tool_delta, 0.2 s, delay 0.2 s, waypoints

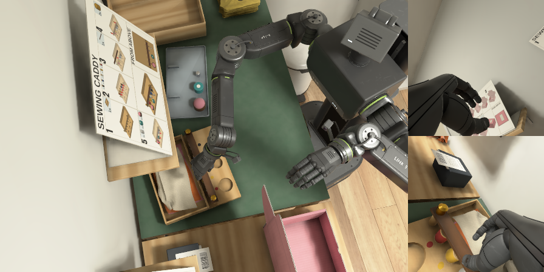R -58 1357 378, 1 100 0, -76 1 -65, 17, tips 13 19 105, 13 60 106, 6 37 62, -8 33 55, -17 32 50. L 179 968 259, -71 54 -45, 46 84 29, 26, tips 13 -20 104, 18 -59 105, 4 -59 105, -11 -60 102, -23 -61 92. Base. Camera 1458, -4 93 36, 100 4 0

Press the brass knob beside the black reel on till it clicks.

R566523504500500494501t500500500i500500500m500500500r500500500l500500500 L501500500499499501499t500500500i500500500m500499500r500501499l500500500 B500501500
